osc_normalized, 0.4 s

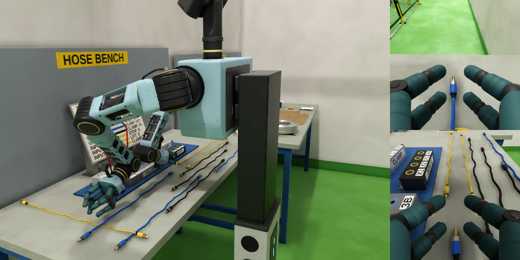R 384 -253 83, 0 -92 -38, -100 0 0, 20, tips 19 -18 131, 19 18 131, -19 18 131, -19 -19 131. L 377 261 82, 0 92 -40, 100 0 0, 19, tips 19 18 131, 19 -18 131, -19 -18 131, -19 18 131. Base. Camera -325 924 574, 42 -87 -25, -90 -43 -2

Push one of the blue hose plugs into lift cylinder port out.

[-0.002, -0.008, -0.002, 0.000, 0.000, 0.000, 0.64, 0.000, 0.000, 0.000, 0.000, 0.000, 0.000, 0.000, 0.000, 0.000, 0.000, 0.000, 0.000, -0.002, -0.008, 0.003, 0.000, 0.000, 0.000, 0.65, 0.000, 0.000, 0.000, 0.000, 0.000, 0.000, 0.000, 0.000, 0.000, 0.000, 0.000, 0.000, -0.002, 0.193, -0.001]
